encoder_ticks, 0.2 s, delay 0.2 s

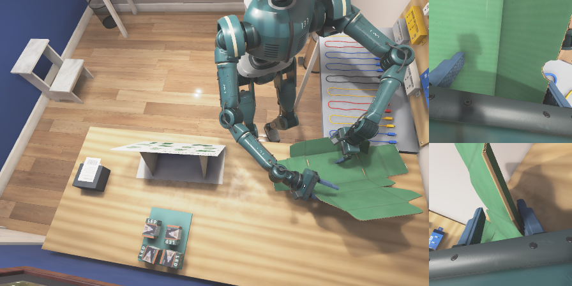R joints 54 15 -48 50 -58 31 -40, 708 -25 125, 59 79 -13, 56 -53 -64, 51. L joints 79 30 -96 76 -88 73 -60, 521 128 19, -6 -16 -99, -96 27 2, 108. Torso joints 410. Base. Camera 787 -400 1035, -42 1 -91, 26 96 -11
2661,2215,1506,2619,1390,2399,1587,51,2951,2385,959,2918,1052,2879,1370,108,410,0,0,2048

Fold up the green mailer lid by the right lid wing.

2611,2204,1645,2613,1450,2642,1184,36,2942,2375,956,2901,1064,2889,1357,108,410,0,0,2048
